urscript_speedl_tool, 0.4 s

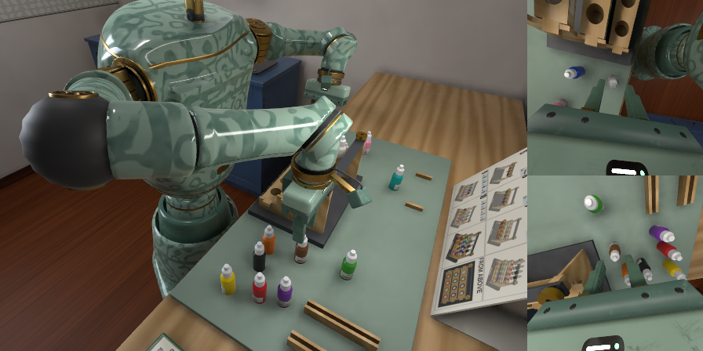R 82 421 371, 0 100 0, -53 0 -85, 36. L 162 418 746, -13 97 -21, -85 0 53, 36. Base. Camera 1347, 1 63 78, 100 -2 0

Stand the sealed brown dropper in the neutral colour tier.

speedl(in_tool([0.002, 0.000, 0.108, 0.00, 0.00, 0.00]), a=5) # right
rq_move(171) # right
speedl(in_tool([0.000, 0.000, 0.000, 0.00, 0.00, 0.00]), a=5) # left
rq_move(171) # left
set_base([0.000, 0.000, 0.000])
